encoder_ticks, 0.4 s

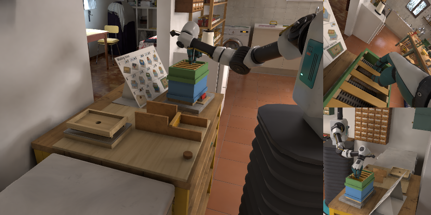R joints 34 53 62 3 -98 78, 369 -740 225, 1 -6 -100, -31 -95 5, 14, tips 15 30 125, 24 60 126, 7 60 125, -10 43 56, -22 41 51. Torso joints 434. Base. Camera 363 640 572, 11 -90 -42, -99 -13 1
2435,2654,2759,2085,937,2932,14,15,30,125,24,60,126,7,60,125,-10,43,56,-22,41,51,434,0,0,2048

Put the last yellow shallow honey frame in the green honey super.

2438,2654,2760,2084,934,2930,18,15,30,124,24,62,126,7,62,125,-10,43,56,-21,41,51,434,0,0,2048
